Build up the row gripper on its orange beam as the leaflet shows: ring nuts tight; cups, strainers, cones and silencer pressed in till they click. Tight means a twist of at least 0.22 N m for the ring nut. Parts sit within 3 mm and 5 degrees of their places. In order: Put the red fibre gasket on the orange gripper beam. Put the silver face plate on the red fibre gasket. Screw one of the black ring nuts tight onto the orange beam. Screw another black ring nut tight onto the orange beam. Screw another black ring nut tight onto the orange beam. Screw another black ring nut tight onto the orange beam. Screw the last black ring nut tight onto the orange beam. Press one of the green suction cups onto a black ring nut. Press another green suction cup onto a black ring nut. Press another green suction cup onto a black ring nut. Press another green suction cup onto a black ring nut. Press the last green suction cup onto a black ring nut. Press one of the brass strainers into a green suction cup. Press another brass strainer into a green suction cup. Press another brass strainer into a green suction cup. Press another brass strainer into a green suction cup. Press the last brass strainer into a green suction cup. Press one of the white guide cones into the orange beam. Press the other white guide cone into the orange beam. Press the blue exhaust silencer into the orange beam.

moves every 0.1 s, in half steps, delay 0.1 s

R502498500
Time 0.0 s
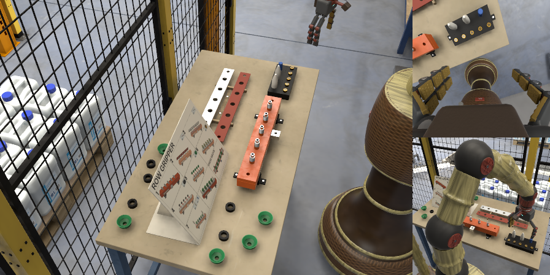C546 R612760639501600499562500579132e674624587

B500502500
B501509500
R502496498 B502518500
B503526500
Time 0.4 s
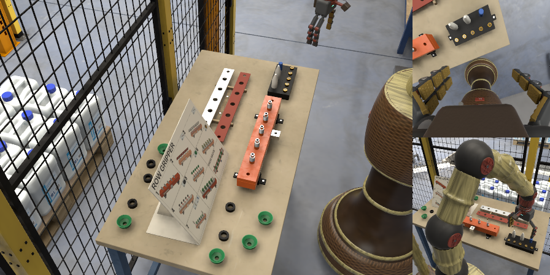C546 R611760638501600499562500579132e673624586

B503534500
B504543500
B505550500
B506556501
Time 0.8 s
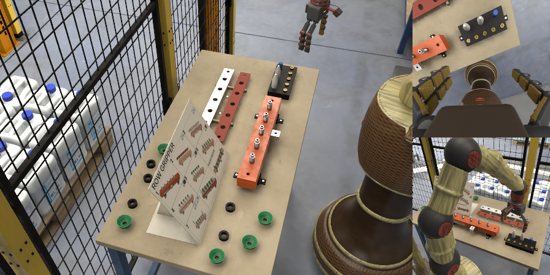C546 R600760627501600499562500579132e663624576

B506561501
B506565500
B506568500
B507569501
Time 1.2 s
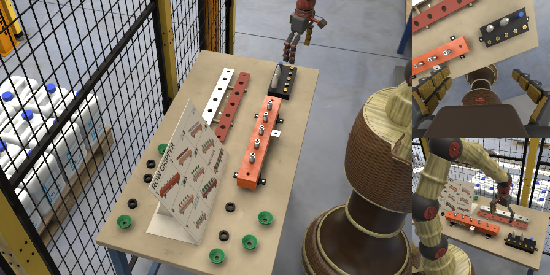C546 R582760608501600499561500579132e646624557

B507569501
B507569500
B506567500
B506563501
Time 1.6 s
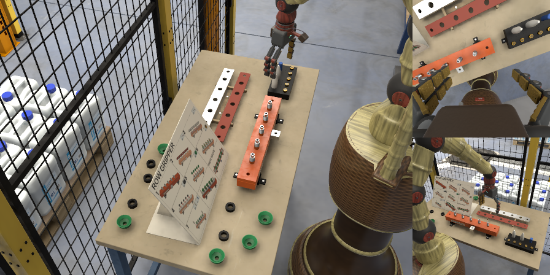C546 R564760589501600499561500579132e626624536

B506559501
B505553500
B505546500
B504539500
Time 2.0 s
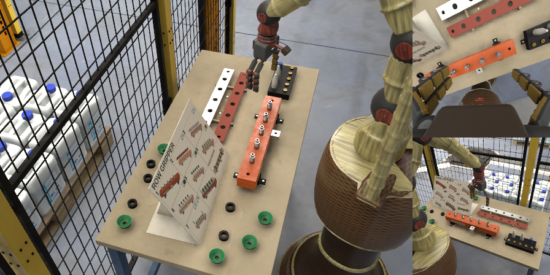C546 R545760568501600500561500579132e609624518

B503532500
B502523500
B501513500
hold
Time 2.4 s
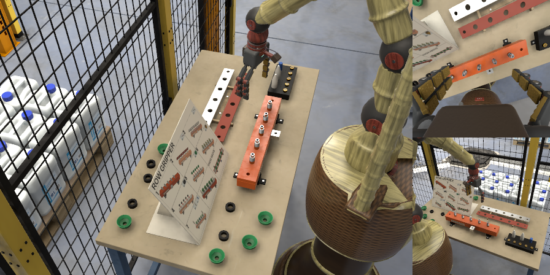C546 R537760559501600500561500579132e600624508

hold
hold
hold
hold
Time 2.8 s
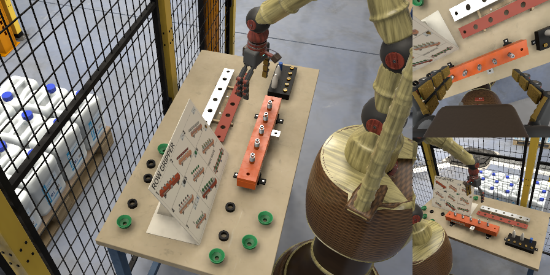C546 R537760560501600499561500579132e599624507

R499508508500508500460
R497520524500516500460
R492538543500528500460
R486550557500538502500
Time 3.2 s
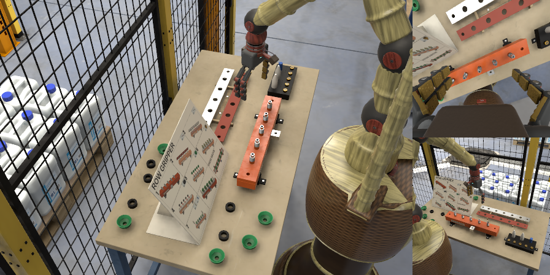C546 R537763561501600499566500576132e597625509

R483560564502544502500
R483562566502546502500
R483564566502546502500
R483564566502548502500
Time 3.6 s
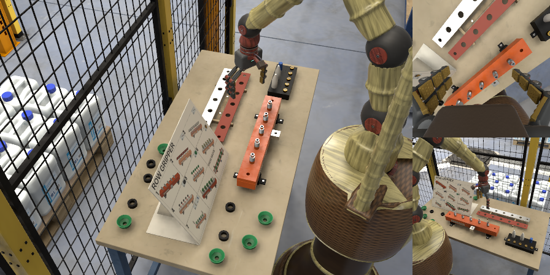C546 R532777576501600498587500548131e587633522

R482564568504548501460
R480564568504548501460
R480566568504548503460
R481564566502546502464
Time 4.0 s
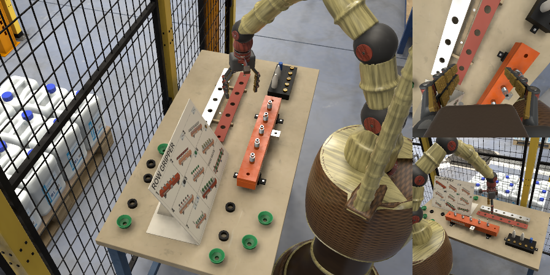C546 R528791590501600499599499515101e578644535

R483560562502544502500
R484552558504542503500
R485546550504536501500
R488540545502530500500
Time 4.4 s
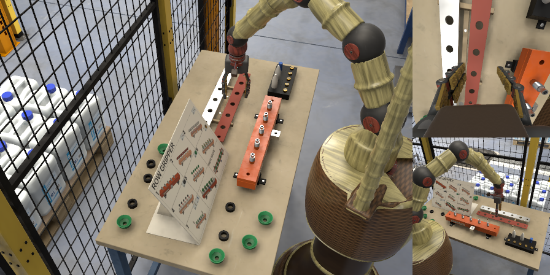C546 R524804603500600499599499483070e572657546

R491530533502524502500
R495518520502516502500
R497504508
R500498500502502500500
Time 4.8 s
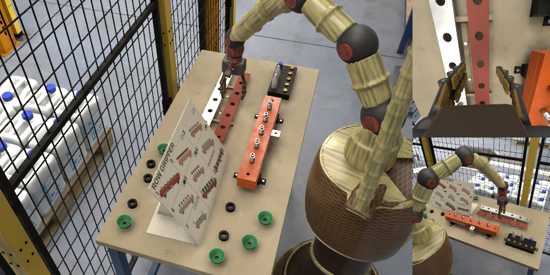C546 R522811609500600499595499469070e569665552

hold
hold
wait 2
R500494498
hold
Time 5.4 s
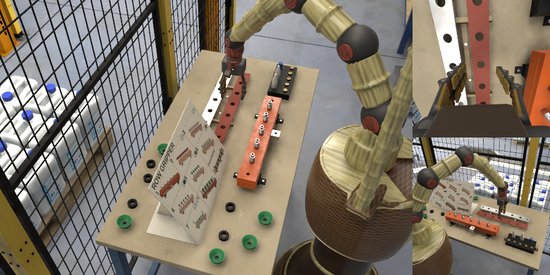C546 R522811609500600500595500468070e569665552

R503494496
hold
R502496498
hold
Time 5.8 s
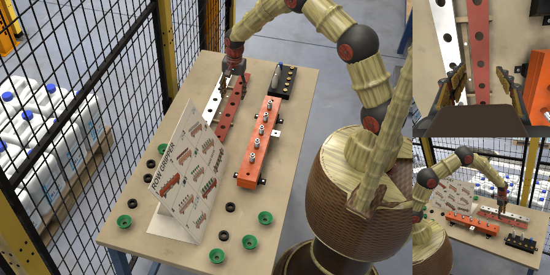C546 R522810609500600500595500468070e569665552

R500504500
R500518502
R502532502
R502542502
R502540500
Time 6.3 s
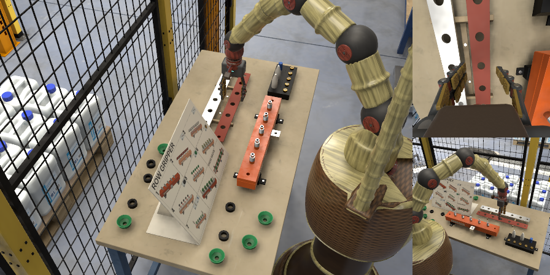C546 R522814610500600500595499468070e568668554

R502532498
R500516498
hold
hold
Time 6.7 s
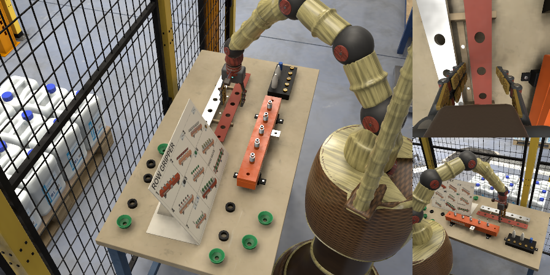C546 R522822610500600500595499468070e566673556

hold
R502498500500500500468
hold
hold
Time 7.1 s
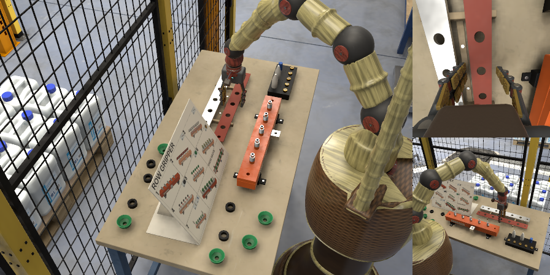C546 R522822610500600500595500468070e566673556

hold
hold
hold
hold
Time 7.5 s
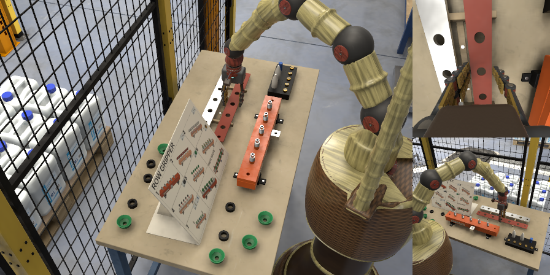C546 R522822610500600500595500468050e566673556

hold
hold
hold
hold
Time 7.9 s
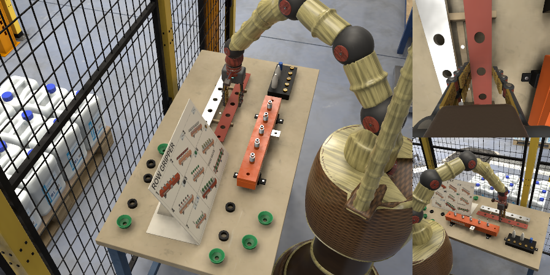C546 R522822610500600500595500468049e566673556

hold
R500480498
R500460498
R500434498
R503420496
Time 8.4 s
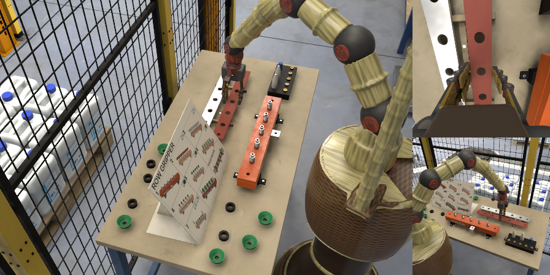C546 R522817610500600500595500468049e567670555

R503410496
R502410498500500500500
R500410498
R500412498
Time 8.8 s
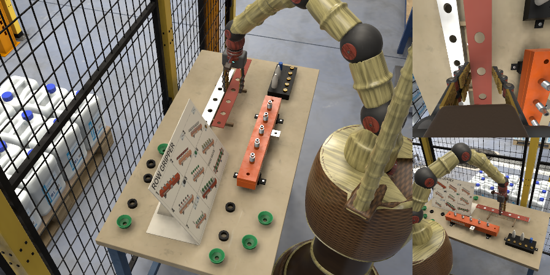C546 R522799610500600500595500468049e572660550

R503414490
R509420481
R514432470
R518448458
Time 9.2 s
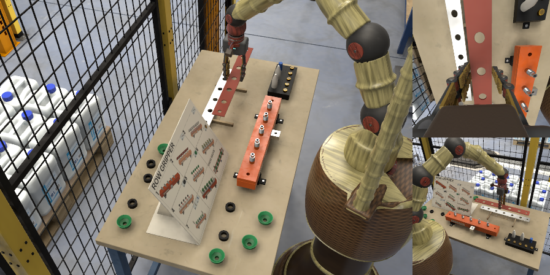C546 R522785608500600500595500468049e577650543

R524468441
R530482430
R536500418
R539514409
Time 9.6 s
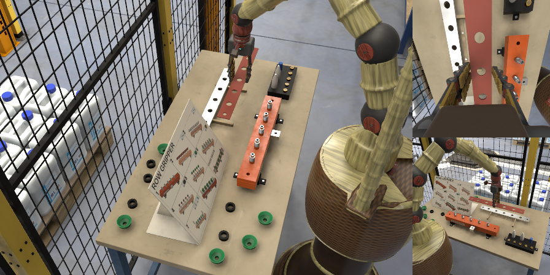C546 R528777595500600501595500468049e582641534

R540526405
R540532405
R540536403
R540536405
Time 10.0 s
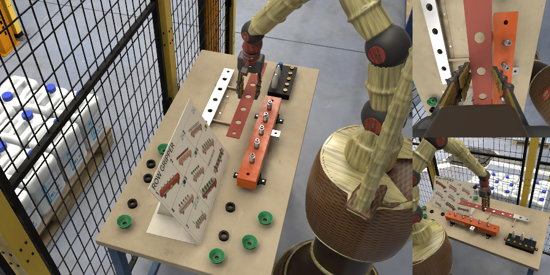C546 R536784575500600501595500468049e586636525

R539534411
R536530418
R530524431
R526518447
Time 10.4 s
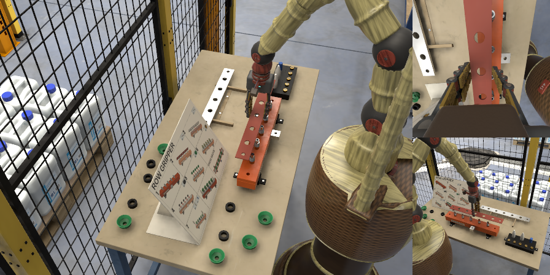C546 R543791557500600501595500468049e588634518

R519512464
R511506477
R506500489
hold
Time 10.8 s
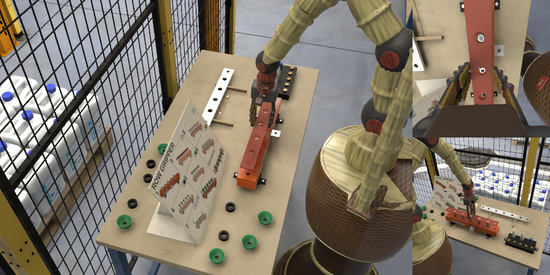C546 R546794550500600500595500468049e588634515

R504496499
hold
hold
hold
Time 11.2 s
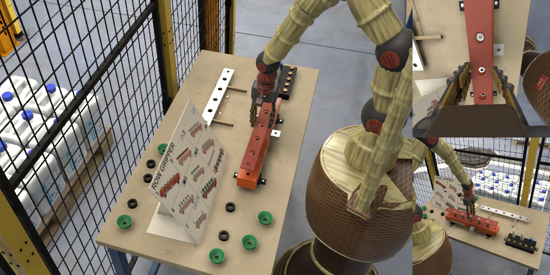C546 R547794549500600500595500468049e588634515

hold
R504498503
hold
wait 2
R504502499
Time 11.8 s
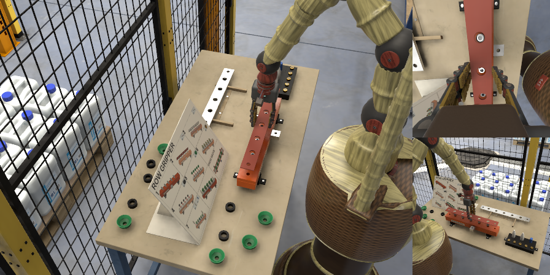C546 R547794550500600500595500468049e588634515

R504510499
R504514499
R502514500
R502514500
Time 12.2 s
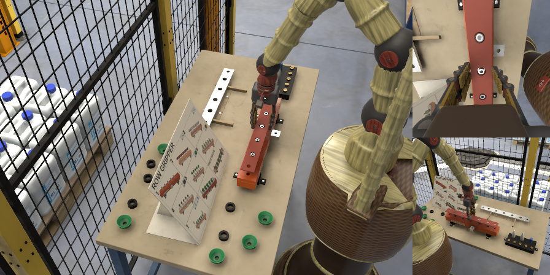C546 R547797550500600500595500468049e587635516

R502514500
hold
hold
hold
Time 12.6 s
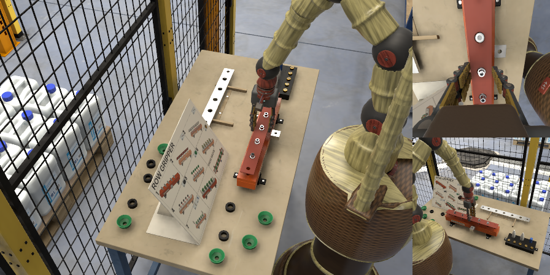C546 R547800550500600500595500468049e585637518

hold
R502506500
R502518500
R504524501
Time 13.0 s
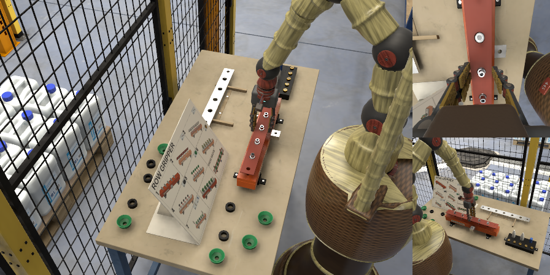C546 R547801550500600500595500468049e584638518

R504522501
R502516500
R502512498500498502519
hold
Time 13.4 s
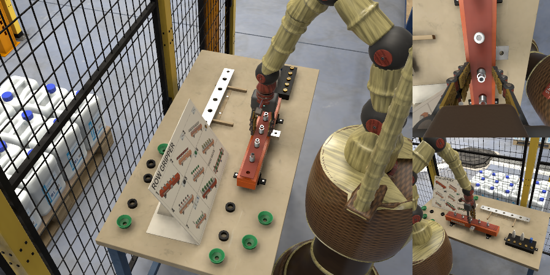C546 R547806550500600500595500468049e581641521

R502498500500500500500
hold
hold
hold
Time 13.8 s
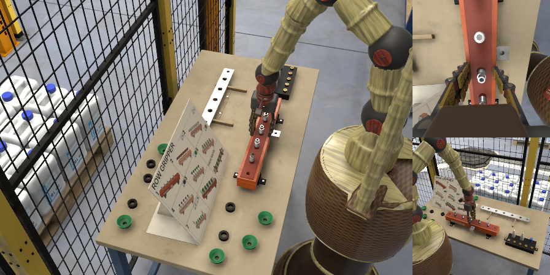C546 R547806550500600500595500469056e581642521

hold
hold
hold
hold
R504480501
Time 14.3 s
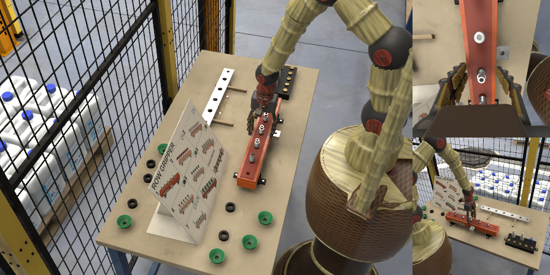C546 R547806550500600500595500469068e581641521

R502458500
R499432506
R494420515
R479432537
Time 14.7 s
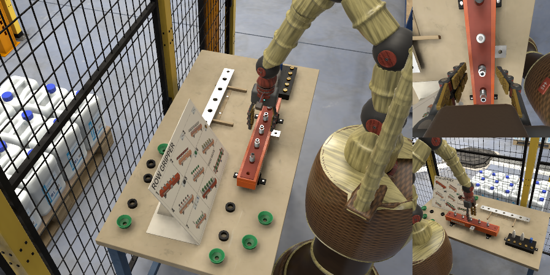C546 R546797550500600500595500469068e585637518

R463456561
R453488578
R448512586
R448524586500498500500
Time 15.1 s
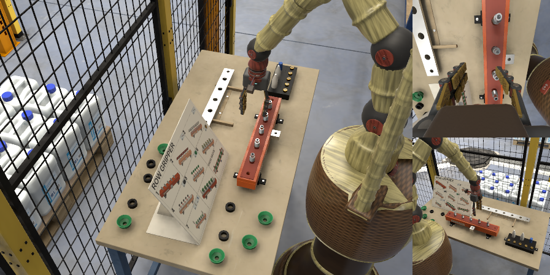C546 R538790563500600500595500469068e586636520

R450528586
R450528584
R448530586
R443534593
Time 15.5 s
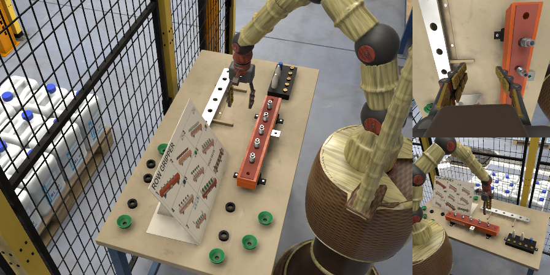C546 R526797582501600499595499470068e576646532

R439536601
R437538600504498503500
R440534595
R450528580
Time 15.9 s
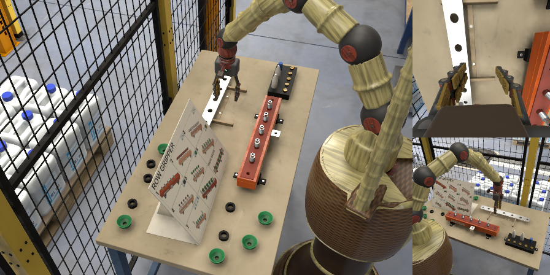C546 R515804600501600499595499470068e567661545

R461520565
R474514543
R484508526
R494502511
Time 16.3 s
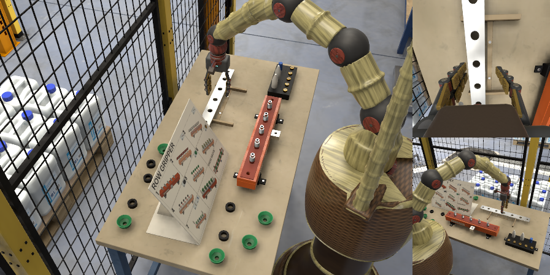C546 R505810615500600499596499471068e562673553

hold
hold
hold
hold
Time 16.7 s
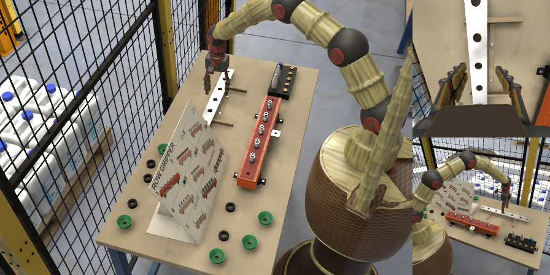C546 R505810616500600500596500471068e561675554

hold
R500496498
R498496498
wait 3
R498510500
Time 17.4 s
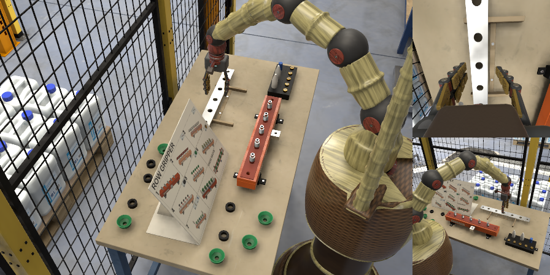C546 R504810616500600500596500471068e561675554

R496526501500502500500
R494540499
R494542501500502500500
R498536498500502500500
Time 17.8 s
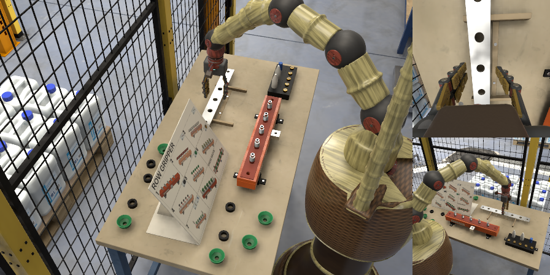C546 R503816616500600500595500470068e559679555

R502524498
R502508498
hold
hold
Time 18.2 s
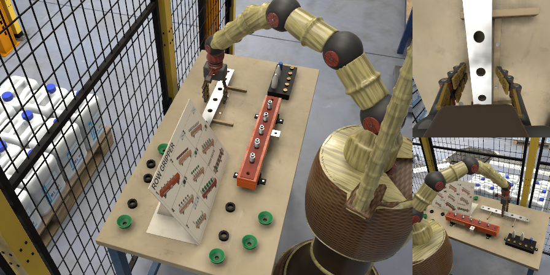C546 R503822616500600500595500469068e558683557

R500498500500500500470
R500498500
hold
hold
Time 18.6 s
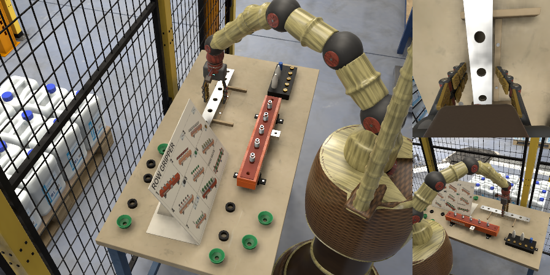C546 R503822616500600500595500469066e558684557

hold
hold
R502496498
hold
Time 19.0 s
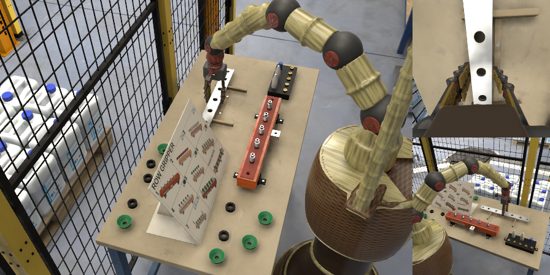C546 R503822616500600500595500469050e558684557

hold
hold
hold
R502478498
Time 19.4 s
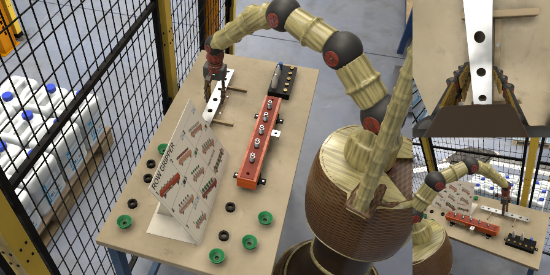C546 R503822616500600500595500469049e558683557

R505458497
R508430497
R519412493
R536414489
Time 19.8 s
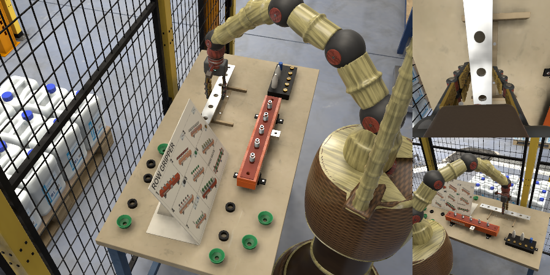C546 R504814616500600500595500469049e560678555

R551424483
R564442479
R570454476
R575464470
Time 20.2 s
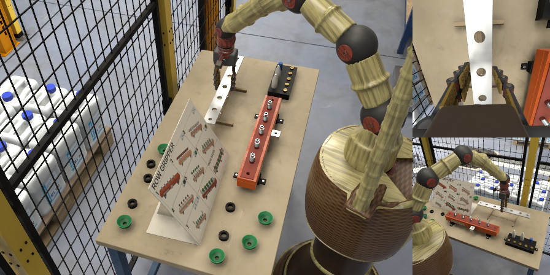C546 R515800612500600500595500469049e568664550

R577468466
R575470458
R568470449
R563468436
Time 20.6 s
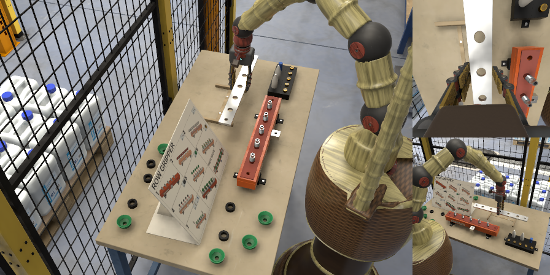C546 R530795604499600500595501469049e577653545

R559466423
R549466410
R538466400
R527468395
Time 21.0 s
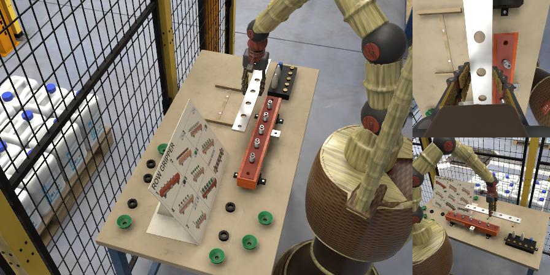C546 R542789588500600501595501469049e586642534

R519470392
R513480391
R511490396
R507506410
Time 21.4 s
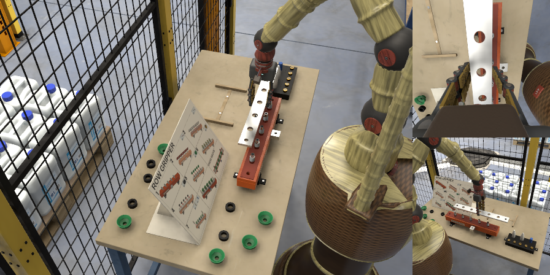C546 R546784566500600501595500469049e592633520

R507520424
R506530442
R504530460
R503526476
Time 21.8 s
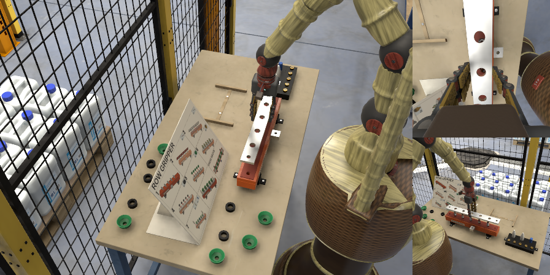C546 R547790551500600501595500469049e592632513

R503518490
R502506498
hold
hold
